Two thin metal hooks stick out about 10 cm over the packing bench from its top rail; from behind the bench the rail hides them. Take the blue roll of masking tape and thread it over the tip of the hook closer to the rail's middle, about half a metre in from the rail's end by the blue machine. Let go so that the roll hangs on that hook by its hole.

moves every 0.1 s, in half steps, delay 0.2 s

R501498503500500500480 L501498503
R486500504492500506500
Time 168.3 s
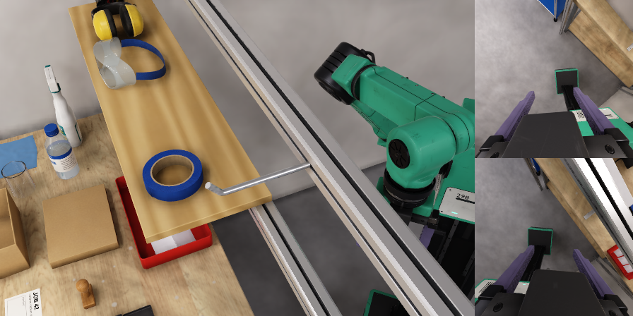C545 R556677364500600500408500538080e545636435 L648650327500600500408500538080e690626376

R460502506479498514500 L501500503
R441498508471498518500
R433494512469500519500
R433490514469502519500
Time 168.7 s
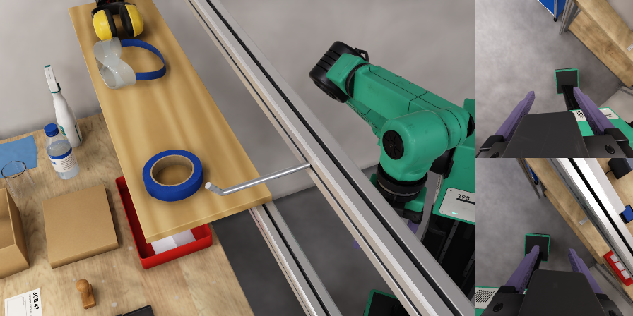C545 R551677365493599490407498538060e543638440 L648651326500600500408500538080e690626376

R433486514469502517500
R429482519467502517500
R425478524467504517500
R420474533468508515500
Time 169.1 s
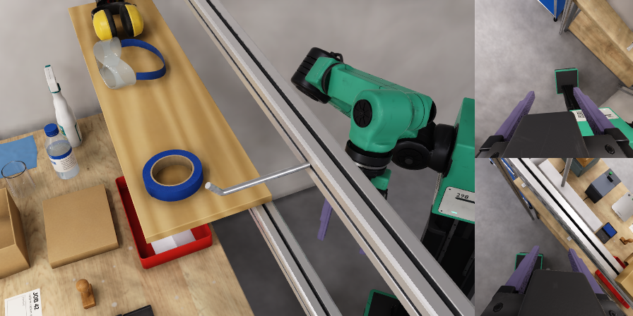C545 R536675368481592467408495539060e536649452 L648650327500600500408500538080e690626376

R415472542470512516500
R413472550472512514500
R413474556477514514500
R415476563480516510500
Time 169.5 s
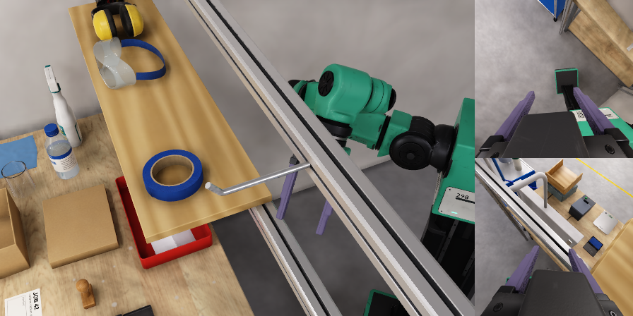C545 R518669375469579447411496545060e529672458 L648650327500600500408500538080e690626376

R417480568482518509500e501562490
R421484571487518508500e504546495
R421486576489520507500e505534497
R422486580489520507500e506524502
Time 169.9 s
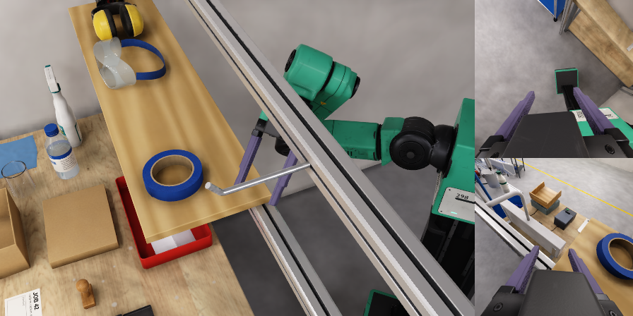C545 R499665388459568439416498555060e527691455 L648651327500600500408500538080e690626376

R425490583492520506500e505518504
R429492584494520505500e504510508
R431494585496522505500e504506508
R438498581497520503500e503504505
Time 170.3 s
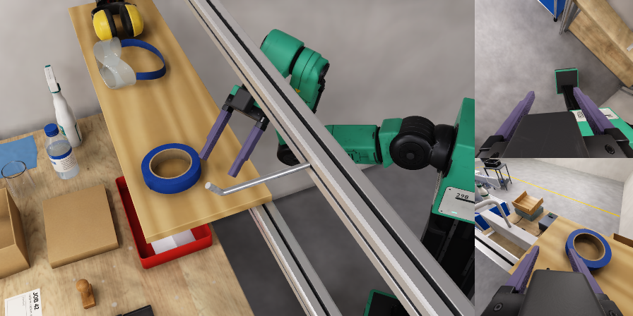C545 R483663405448561440424500565060e528697454 L648650327500600500408500538080e690626376

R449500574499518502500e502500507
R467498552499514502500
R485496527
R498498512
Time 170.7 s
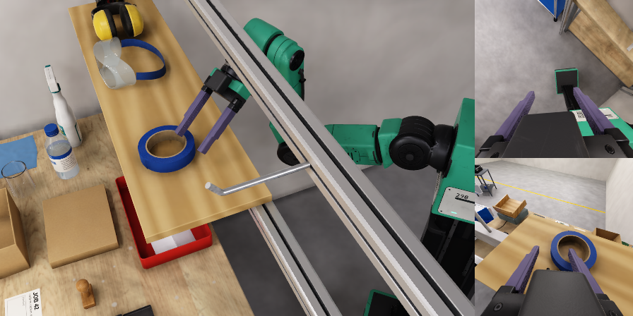C545 R470663420440559446433501575060e528698456 L648650327500600500408500538080e690626376

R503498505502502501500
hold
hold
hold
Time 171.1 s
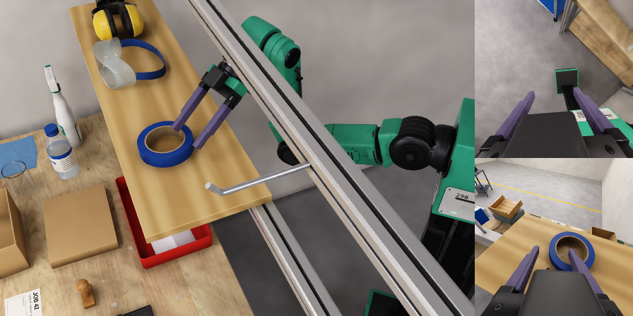C545 R469663422438558447435500576060e528698456 L648650327500600500408500538080e690626376

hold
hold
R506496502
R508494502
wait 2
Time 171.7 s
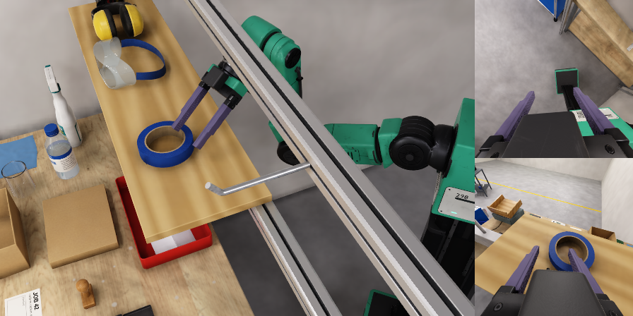C545 R469663423438559448435500576060e528698456 L648650327500600500408500538080e690626376

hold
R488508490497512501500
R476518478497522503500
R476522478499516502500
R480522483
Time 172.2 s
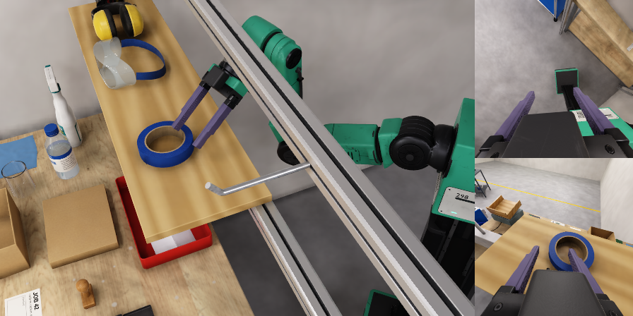C545 R468663422436558449438500578060e529699456 L648650327500600500408500538080e690626376

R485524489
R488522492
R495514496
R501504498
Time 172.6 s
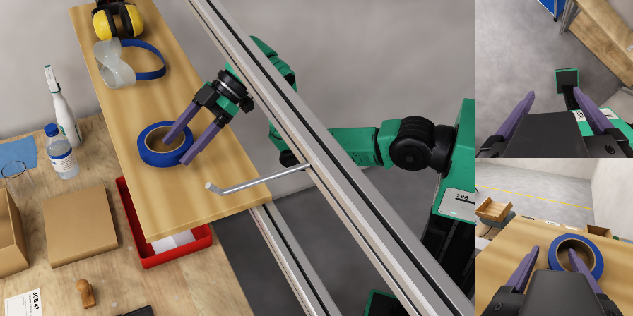C545 R462669417433558454443500582060e529702455 L648651326500600500408500538080e690626376

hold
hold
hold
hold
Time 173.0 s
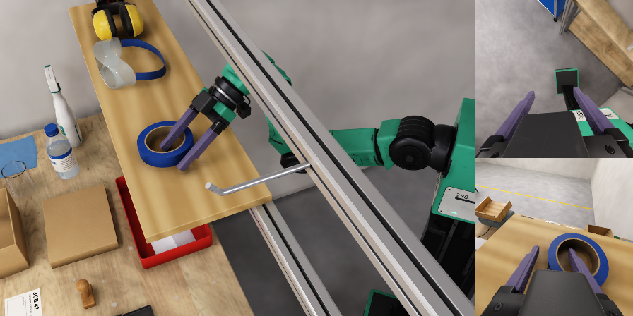C545 R461671417432557454443500582060e530704455 L648650327500600500408500538080e690626376

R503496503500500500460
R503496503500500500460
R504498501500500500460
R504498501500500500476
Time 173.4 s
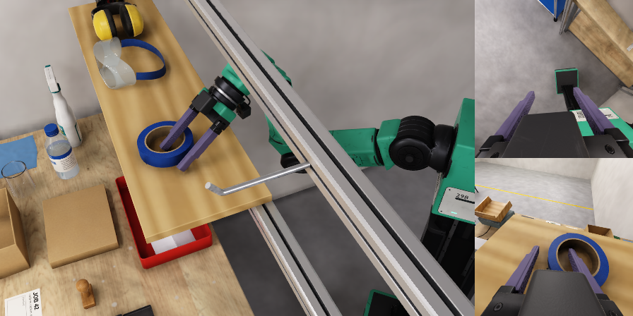C545 R461671417433558454443500582055e530704455 L648650327500600500408500538080e690626376

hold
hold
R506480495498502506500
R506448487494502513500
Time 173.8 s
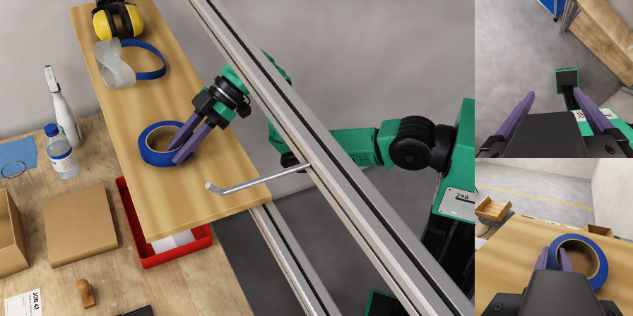C545 R461671417433558454443500582021e530704455 L648650327500600500408500538080e690626376

R510426476491502520500
R516424463490502524500
R522434450488504525500
R526444439486504529500
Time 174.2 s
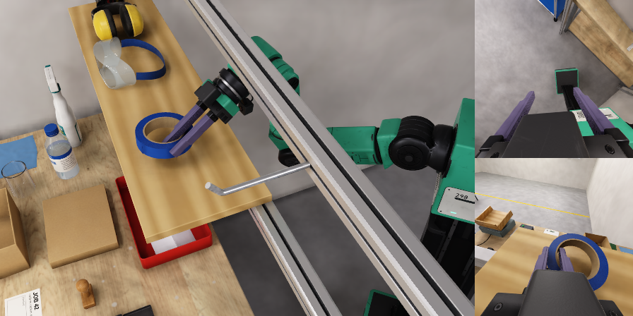C545 R462660413426548453445498583021e529700455 L648650327500600500408500538080e690626376

R529450429486502531500
R529450427486502531500
R529450427486502531500
R531452428486502531500
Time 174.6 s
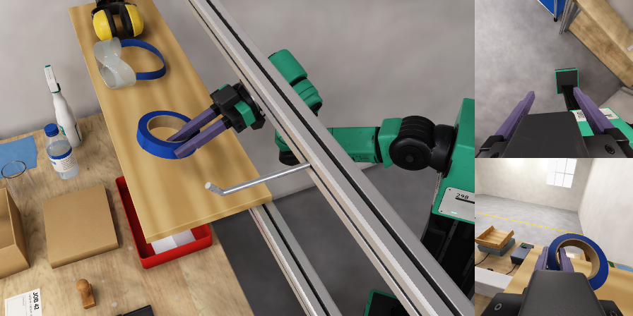C545 R467648399417527451448495585020e529700455 L648650327500600500408500538080e690626376

R533450429485502533500
R533450431485502533500
R531454434486502529500
R529460442488502525500
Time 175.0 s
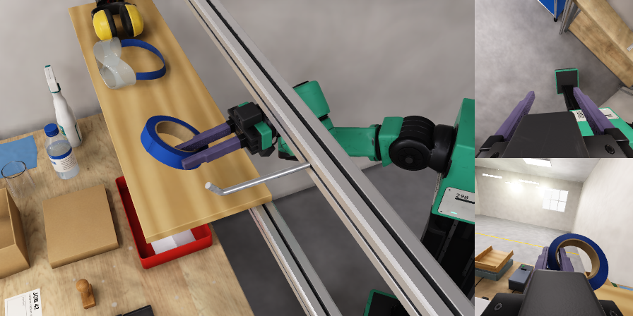C545 R473638383412502452452492588020e528696455 L648650327500600500408500538080e690626376

R521470460492502518500
R512484483497500510500
R505492497499498504500
hold
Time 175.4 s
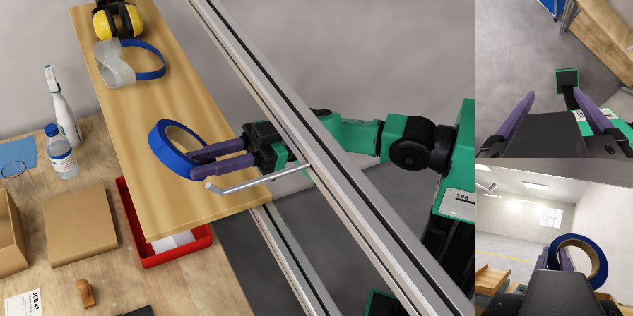C545 R477631372412485455455491589020e527687456 L648651326500600500408500538080e690626376

hold
hold
hold
R510478461499500510500
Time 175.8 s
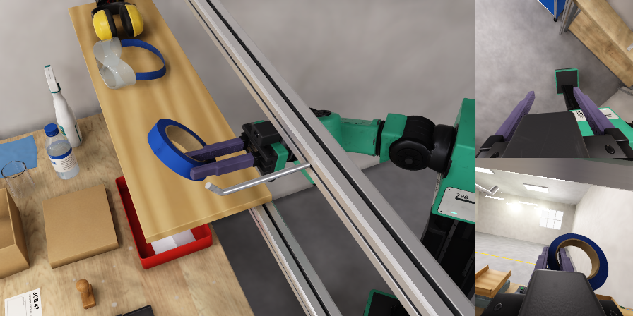C545 R477631372413484454455491589020e527687456 L648650327500600500408500538080e690626376

R514458423500498521500
R516452409500496527500e507392477
R519452407500494527500
R519452407500492525500
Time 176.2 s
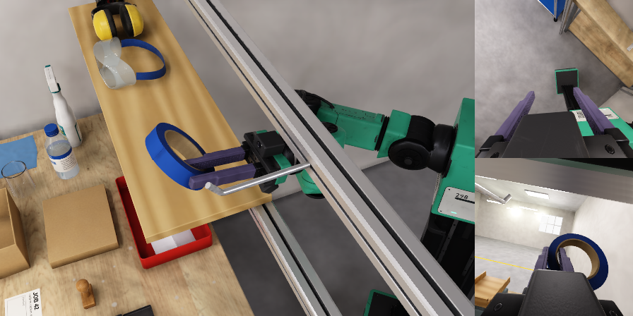C545 R478625361415476454456487589020e527676455 L648650327500600500408500538080e690626376

R518452409500494525500
R520452412498494525500
R522452412498494527500
R527456421498494527500
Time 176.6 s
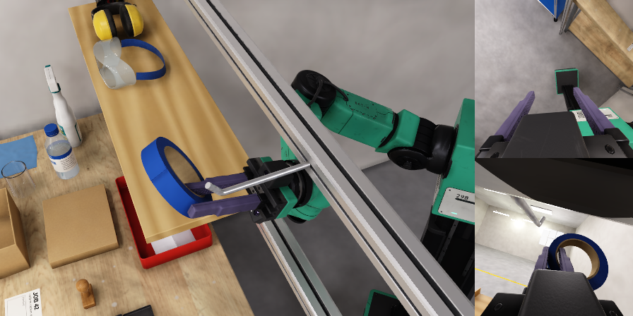C545 R481616341422460451456479587020e530657444 L648650327500600500408500538080e690626376

R533462437498492527500
R543474472493492529500
R553486504486490531500
R559494525483488532500
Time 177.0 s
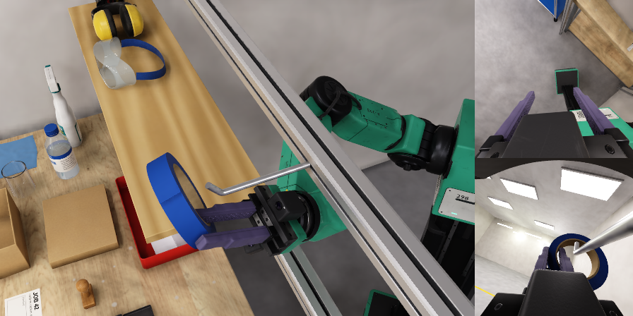C545 R486608325434445449457472586020e534650429 L648651326500600500408500538080e690626376

R560498530484490531500
R550506527490494518500
R540516519
R535520515500502500500
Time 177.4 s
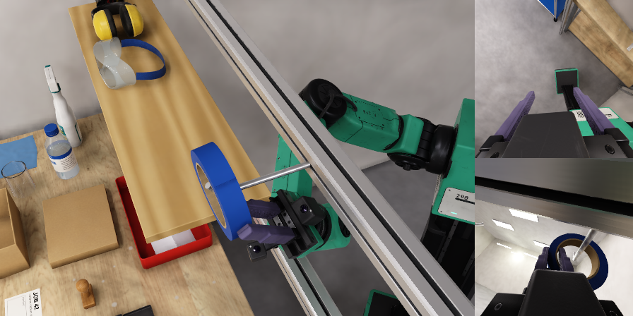C545 R498608329451428451456472586020e533652430 L648650327500600500408500538080e690626376

R531522516501502496500
R528524517502502494500
R526522517502502494500
R517514512501502496500
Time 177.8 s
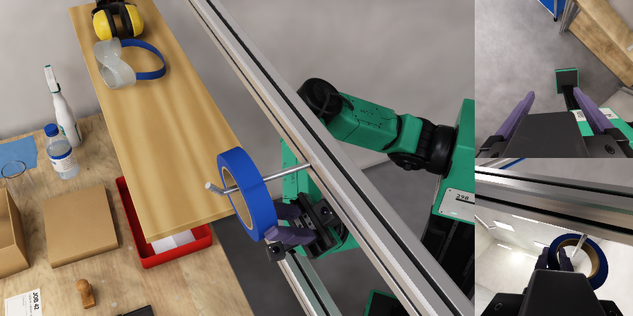C545 R505613332450429451456472585020e531654434 L648651326500600500408500538080e690626376

hold
R504498501
hold
R504498501500500500525
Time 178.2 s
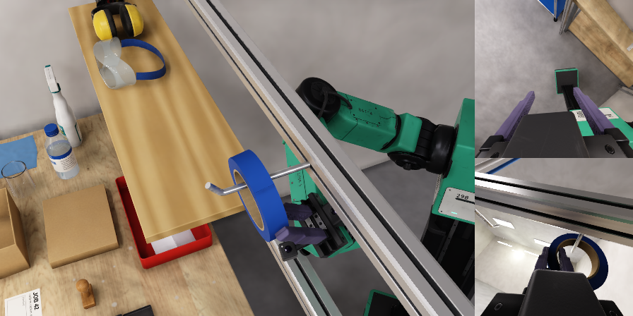C545 R507616333447430451456473586020e531655435 L648650327500600500408500538080e690626376

hold
hold
hold
R505500506
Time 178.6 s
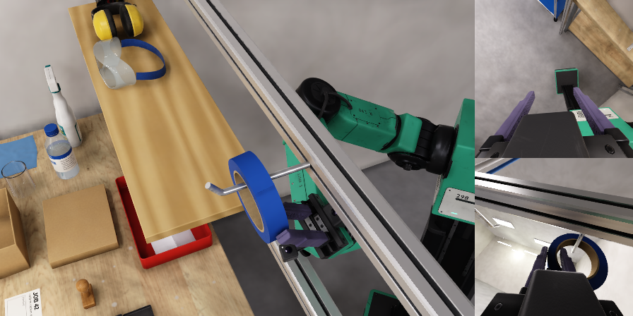C545 R508616333447430451456473586041e531655435 L648650327500600500408500538080e690626376

R517510518503496499500
R533524536505492497500
R548534553508490494500
R558542562508488494500
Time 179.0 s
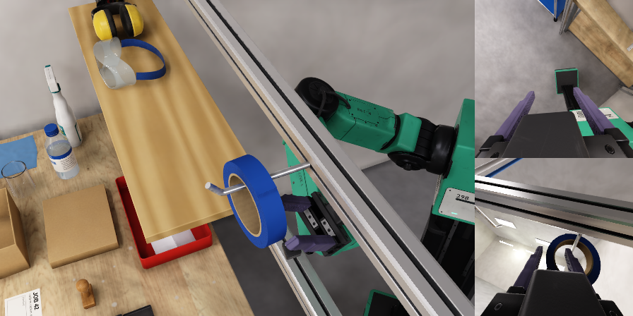C545 R510618335448432449454472584045e530656437 L648651326500600500408500538080e690626376

R560542563506486494500
R554538555506488495500
R536522531
R516506509500498500500
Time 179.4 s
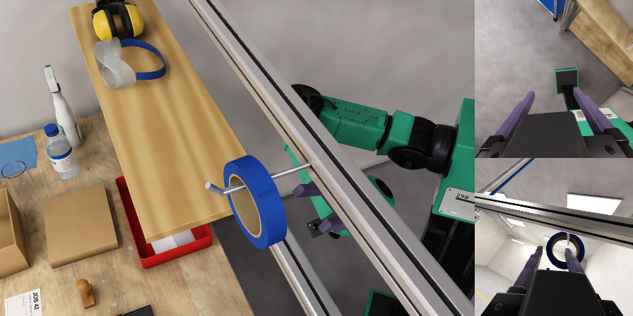C545 R520626347449437441447470579045e527670450 L648650327500600500408500538080e690626376

R504500499
hold
hold
hold
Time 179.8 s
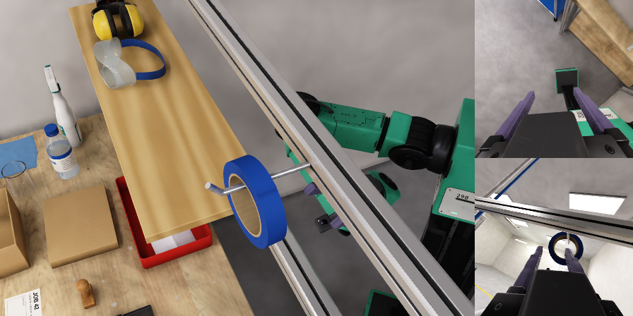C545 R524629350450438439444469577045e526677453 L648651326500600500408500538080e690626376

hold
hold
hold
hold
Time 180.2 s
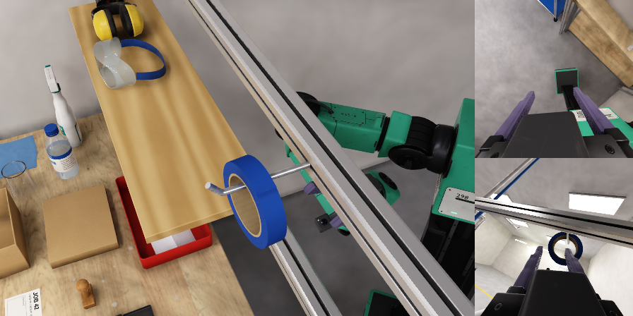C545 R524629350450438439444469577045e526677453 L648650327500600500408500538080e690626376

hold
hold
hold
hold
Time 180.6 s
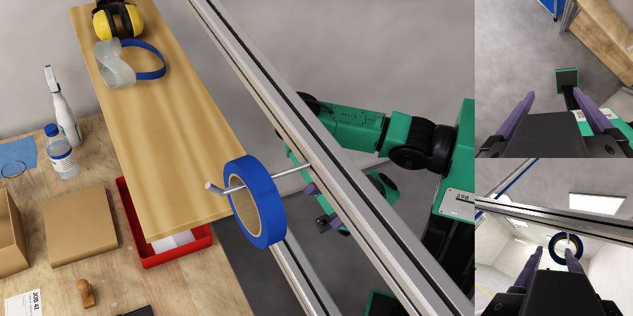C545 R524629350450438439444469577045e526677453 L648651326500600500408500538080e690626376

hold
hold
hold
hold
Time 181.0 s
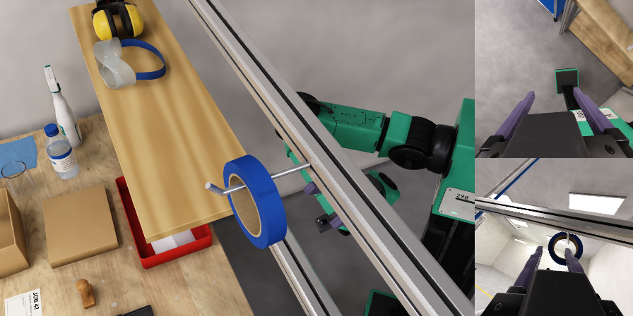C545 R524629350450438439444469577045e526677453 L648650327500600500408500538080e690626376

done
